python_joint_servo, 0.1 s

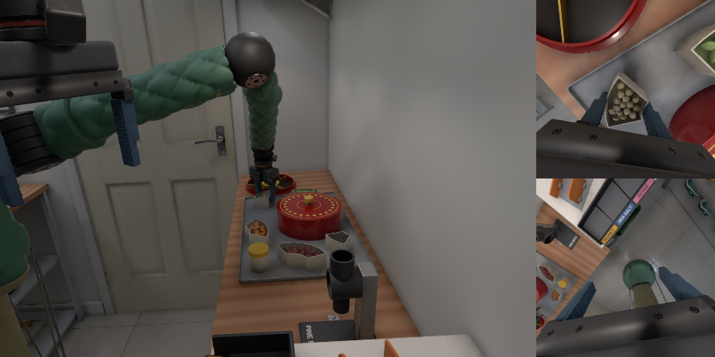R joints 113 22 -85 104 -66 97 -96, 637 80 1306, 0 0 -100, 0 -100 0, 110. L joints 113 32 113 105 78 52 -45, 275 893 881, 0 0 -100, 99 -11 0, 58. Torso joints 688. Base. Camera 983 -77 1411, -54 76 -35, 82 56 -5
right.servo_j([1.975, 0.389, -1.491, 1.819, -1.155, 1.695, -1.670])
right.gripper.move(0.110)
left.servo_j([1.968, 0.550, 1.974, 1.838, 1.356, 0.912, -0.781])
left.gripper.move(0.058)
torso.move(0.688)
base.move(0.000, 0.000, 0.000)

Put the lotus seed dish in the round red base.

left.servo_j([1.975, 0.544, 1.961, 1.840, 1.348, 0.921, -0.777])
left.gripper.move(0.049)
